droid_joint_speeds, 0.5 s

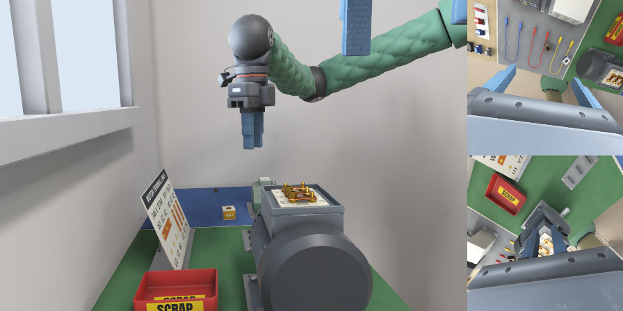R joints 63 39 -66 107 71 -100 102, 747 -140 298, 0 0 -100, -65 -76 0, 24. L joints 81 60 -76 110 88 -97 49, 734 349 432, 0 0 -100, 0 -100 0, 110. Torso joints 872. Base. Camera 861 558 389, -10 -98 -16, -99 11 -3

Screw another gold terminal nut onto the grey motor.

[0.04, 0.19, 0.01, -0.21, 0.05, 0.10, -0.66, 0.78, 0.00, 0.00, 0.00, 0.00, 0.00, 0.00, 0.00, 0.00, -0.002, 0.000, 0.000, 0.000]
